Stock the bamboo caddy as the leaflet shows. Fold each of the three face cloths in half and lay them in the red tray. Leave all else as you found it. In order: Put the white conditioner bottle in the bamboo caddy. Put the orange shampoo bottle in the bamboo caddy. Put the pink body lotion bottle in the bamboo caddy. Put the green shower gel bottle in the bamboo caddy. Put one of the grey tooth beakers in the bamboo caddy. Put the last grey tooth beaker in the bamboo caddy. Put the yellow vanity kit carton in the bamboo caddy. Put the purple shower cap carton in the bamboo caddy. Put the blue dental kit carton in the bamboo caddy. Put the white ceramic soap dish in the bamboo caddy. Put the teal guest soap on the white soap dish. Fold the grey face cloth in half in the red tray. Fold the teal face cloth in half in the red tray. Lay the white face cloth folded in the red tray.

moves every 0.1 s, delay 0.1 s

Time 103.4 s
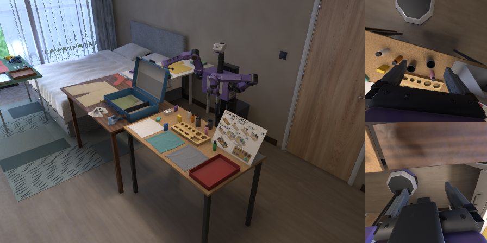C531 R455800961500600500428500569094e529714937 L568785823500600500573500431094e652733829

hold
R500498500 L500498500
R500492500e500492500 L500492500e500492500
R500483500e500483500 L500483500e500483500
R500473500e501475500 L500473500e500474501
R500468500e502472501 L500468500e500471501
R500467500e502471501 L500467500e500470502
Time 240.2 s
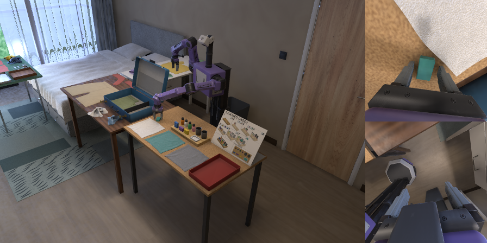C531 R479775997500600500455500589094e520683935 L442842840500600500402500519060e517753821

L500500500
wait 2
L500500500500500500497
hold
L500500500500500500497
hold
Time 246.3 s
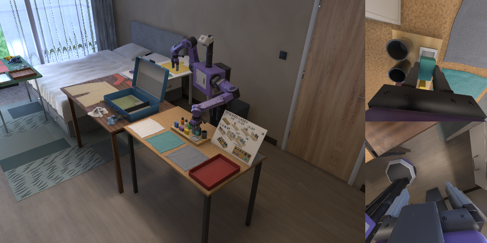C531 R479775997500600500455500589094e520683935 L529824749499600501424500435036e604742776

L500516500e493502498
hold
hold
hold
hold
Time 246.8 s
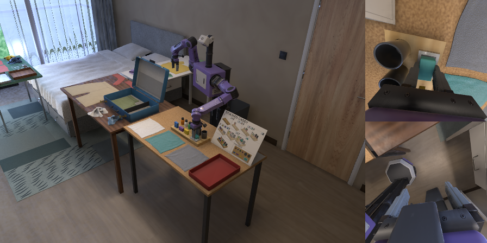C531 R479775997500600500455500589094e520683935 L529831749500600500424500435036e601742776

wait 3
L499500499499500499500
L499502499
L499503499
L500505500
L500505500
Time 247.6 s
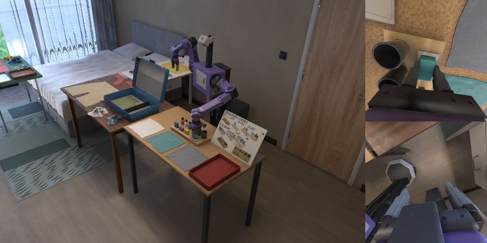C531 R479775997500600500455500589094e520683935 L529831748500600499424500434036e600742776

L500506500
L500506500
L500506500
L500506501
hold
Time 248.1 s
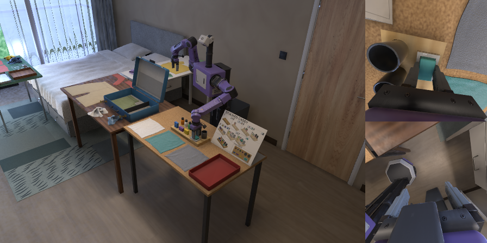C531 R479775997500600500455500589094e520683935 L529834748500600499424500435036e599741775

L500500500
hold
hold
hold
hold
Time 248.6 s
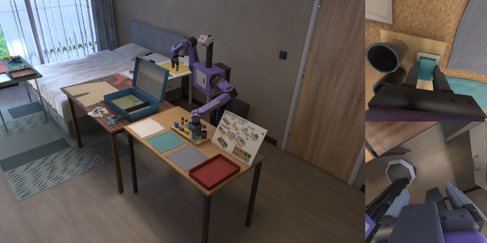C531 R479775997500600500455500589094e520683935 L529834748500600499424500435036e599741775

hold
L500500500500500500517
hold
hold
hold
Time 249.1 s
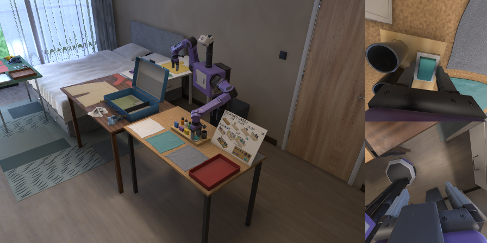C531 R479775997500600500455500589094e520683935 L529834748500600500424500435053e599741775

L500493500
L500485500
L500474501
L500465501
L499455504
L497449508500501500500e516503504
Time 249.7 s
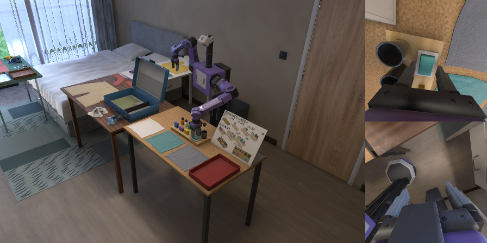C531 R479775997500600500455500589094e520683935 L529827748500600499424500435053e602741776

L493450520e514507503
L489456532501502500500e508510501
L486465543
L483472549500502499500
L482477553500502499500
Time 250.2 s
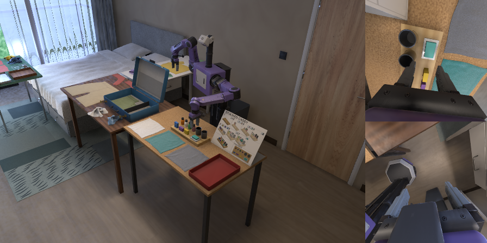C531 R479775997500600500455500589094e520683935 L526809757500600500423500436053e607744777

L481479555500502500500
L481479555501502500500
L481479555501502500500
L481479555501503500500e478468504
L481480555e476470505
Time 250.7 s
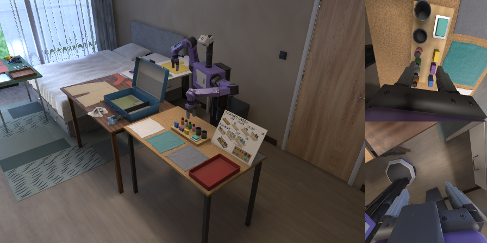C531 R479775997500600500455500589094e520683935 L518799779500600499422500438053e601734778

L481480556501503500500e474469507
L481480555
L481479555501502500500
L481479555501502501500
L480479555501503501500
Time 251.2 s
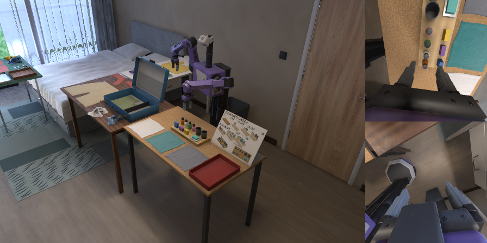C531 R479775997500600500455500589094e520683935 L510791801501600499420500441053e590720781

L480480556501503501497e467471519
L480480556e466473521
L481480555501502500500e467475523
L482481550501502500500e470478523
L484483544501502500500
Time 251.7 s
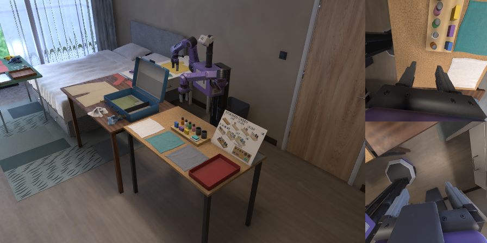C531 R479775997500600500455500589094e520683934 L503783823500600499418500443050e577707789

L487486535
L490490527
L494494516
hold
hold
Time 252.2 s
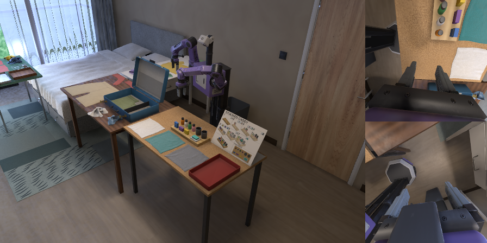C531 R479775998500600500455500589094e520683934 L498777837500600500417500445050e568701797

hold
L500500500500501500500
hold
hold
B496500500
B486500500
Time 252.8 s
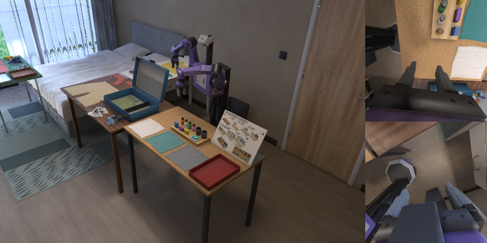C531 R479775998500600500455500589094e520683935 L498777838500600500416500445050e568701797

B472500500
B458500500
B447500500
B441500500
B439500500
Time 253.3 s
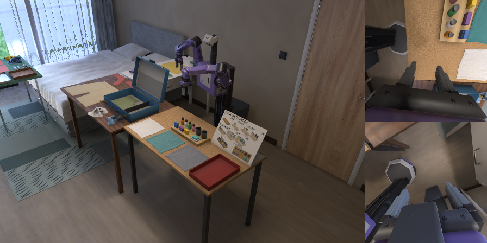C531 R493775999500600500455500589094e535683942 L512778845501600500416501445050e583701804

B443500500
B450500500
B461500500
B475500500
hold
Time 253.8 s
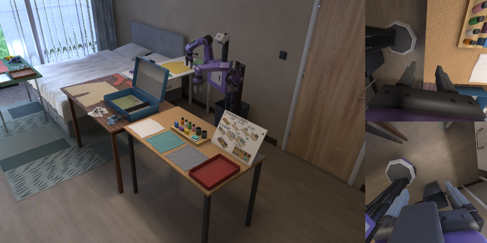C531 R519775999500600500455500589094e560683954 L538777858500600500416500445050e608701817

hold
hold
hold
hold
hold
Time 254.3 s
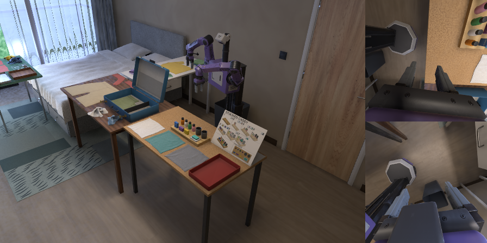C531 R520775999500600500455500589094e562683955 L538778858500600500416501445050e610701818

hold
hold
hold
hold
R501502498500498498500
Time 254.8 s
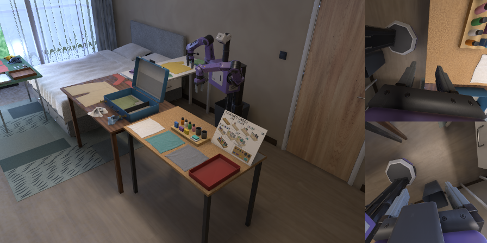C531 R520775999500600500455500589094e562683955 L539777858500600500416500445050e610701818

R502505494499495495500
R502509489499491491500e494500503
R503513484498486487500e492500505
R505517479498482483500e490500507
R508519476497478480500e487500508
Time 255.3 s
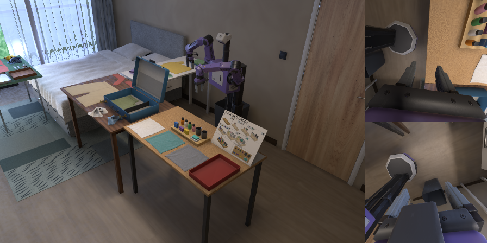C531 R521778999508600499448505585094e560683956 L539777858500600500416500445050e610701818

R510520473497474477500e484500509
R512520471497470474500e482501510
R512519469497466472500e481502510
R512517469497462471500e480503511
R511515469497459470500e479504512
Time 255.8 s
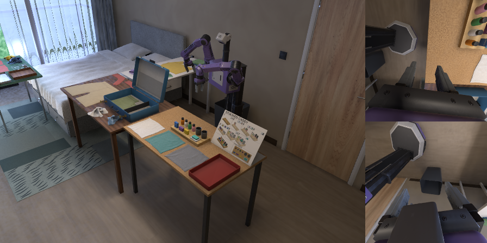C531 R525786999540592505426529561094e554684959 L539777858500600500416500445050e610701818

R508512470498455471500e478504513
R504510470498453473500e478505513
R499508469497451475500e479505513
R494506466497449478500e480506514
R488504463496448482500e481506515
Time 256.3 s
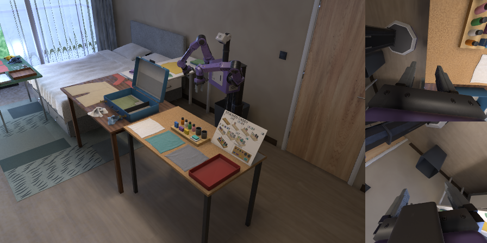C531 R528791992561571536422562509094e545686964 L539777858500600500416500445050e610701818

R483502459496448486500e482506515
R479502452495450492500e482506516
R476502443492455500500e482507518
R476504430487466510500e482508521
R479506416479482521500e480510526
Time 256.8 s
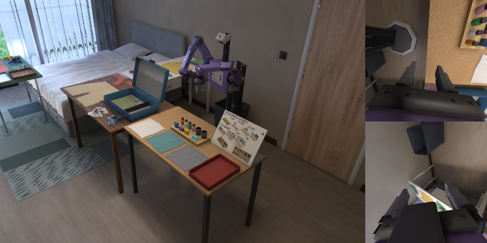C531 R521792974534564569448574457094e538688970 L539777858500600500416500445050e610701818

R484504406471501528500e479512530
R489499404466517529500e479513532
R493492409464527525500e482514531
R495486419466531519500e484514528
R496481430469530513500e487513525
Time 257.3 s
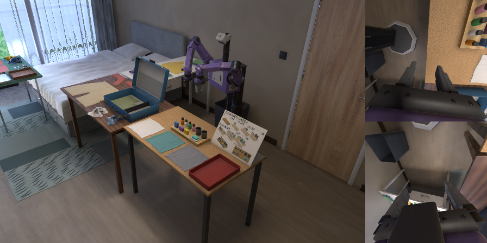C531 R514792939504590543430533437094e530693980 L539777858500600500416500445050e610701818

R497479442472528508500e489511522
R498479453477524505500e492509519
R498482465482519503500e494507515
R498487477487513501500e496506510
R499492487e497503506
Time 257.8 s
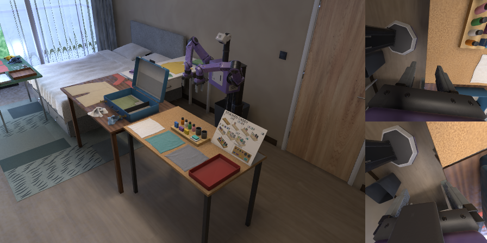C531 R513784916500600507408503460094e526697988 L539777858500600500416500445050e610701818

Re499502503
hold
hold
hold
hold
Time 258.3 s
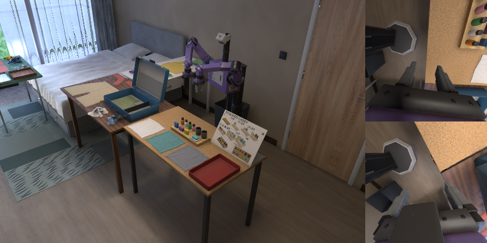C531 R513782912500600500406500466094e525698990 L539777858500600500416500445050e610701818

B500500502
B500500506
B500500512
B500500518
B500500525
R501500499 L501500499 B500500531
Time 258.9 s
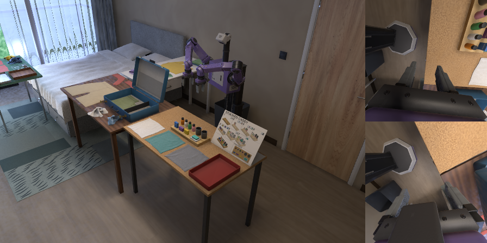C531 R513782908500600500407500462094e523698987 L542777856500600500419500442050e613701818

B500500536
B500500541
B500500547
B500500552
B500500557
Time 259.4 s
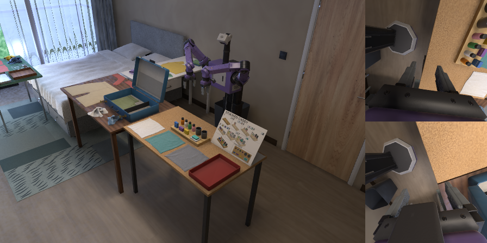C531 R518783893500600500414500449094e516698974 L554777845500600500428500431050e629701819

R500500499 B500500561
B500500566
L501500500 B500500570
B500500573
R501500500 B500500576
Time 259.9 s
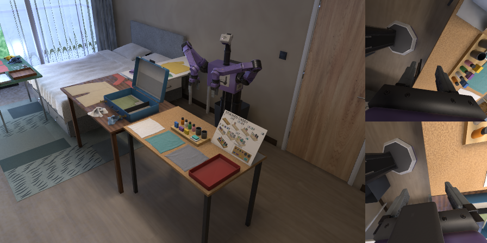C531 R529783871500600500429500430094e509698950 L576777833500600500447500415050e654701825

B500500579
B500500582
B500500584
B500500586
B500500587
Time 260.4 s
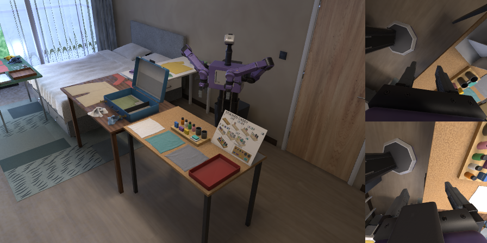C531 R550783848500600500452500412094e508698918 L606777826500600500474500404050e683701841

B500500588
B500500589
B500500589
B500500588
B500500587
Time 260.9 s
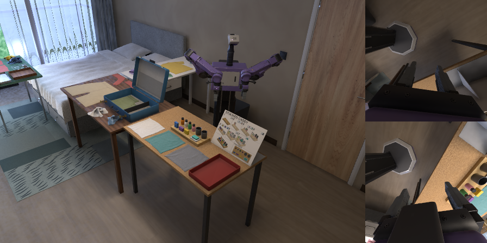C531 R580783832500600500483500401094e517698884 L640777829500600500506500400050e708701867

B500500586
B500500584
B500500582
B500500579
B500500576
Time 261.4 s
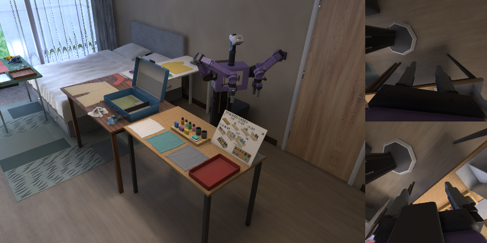C531 R611783826500600500514500401094e536698857 L669777841500600500536500407050e723701899

B500500573
B500500569
B500500565
B500500561
B500500556
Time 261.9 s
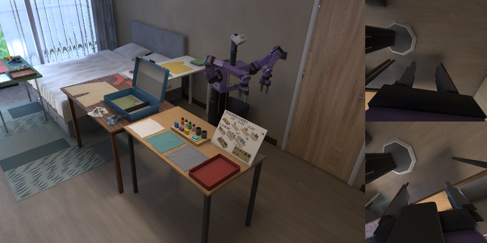C531 R638783829500600500539500408094e558698839 L690777858500600500559500419050e727701928

B500500551
B500500546
B500500541
R499499500 B500500535
B500500529
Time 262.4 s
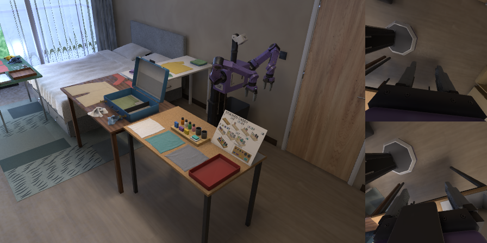C531 R655783834500600500554500416094e576698830 L702777872500600500572500431050e726701949

B500500523
L499500499 B500500517
R499500499 B500500511
B500500506
B502500502
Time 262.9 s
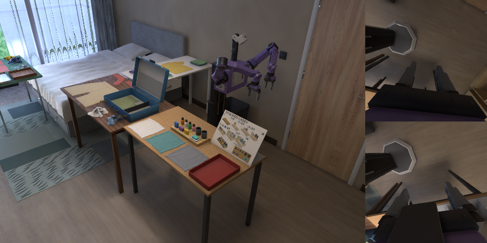C531 R661782837500600500560500420094e584698827 L705777878500600500576500436050e724701957

B507500500
B513500499
B519500499
B524500499
R501501499 B530500500
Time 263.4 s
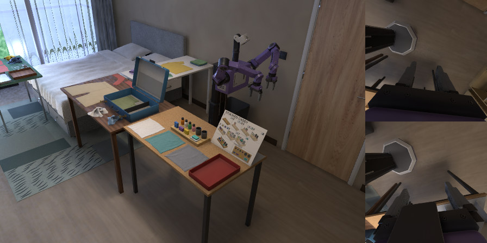C531 R665782833500600500560500420094e587698823 L709777874500600500577500436050e727701954

B536500500
B541500500
B545500500
B550500500
L501500499 B555500500
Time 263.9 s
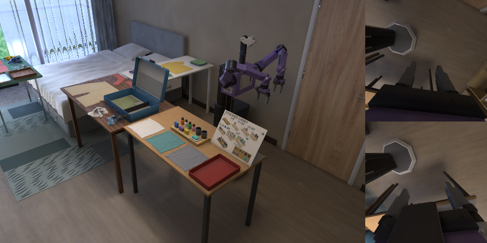C531 R680782818500600500560500420094e600698809 L723777859500600500577500436050e740701940

B559500500
B562500500
B565500499
B568500499
B571500500
